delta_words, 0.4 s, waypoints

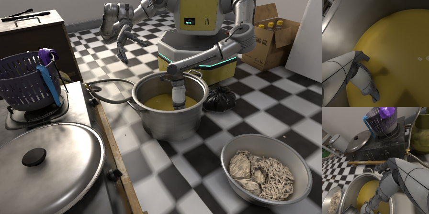R -141 376 919, 65 50 -57, -76 41 -51, 104, tips 9 -10 133, 25 112 135, 7 113 135, -11 113 131. L 66 702 856, 19 97 16, 7 -17 98, 104, tips 9 10 133, 25 -112 135, 7 -113 135, -11 -113 131. Camera 742, -3 61 79, 100 5 0

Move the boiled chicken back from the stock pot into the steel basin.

R right 0 tipaway 0 L right 0 close 7t501495501i500505501m500505500r500506500
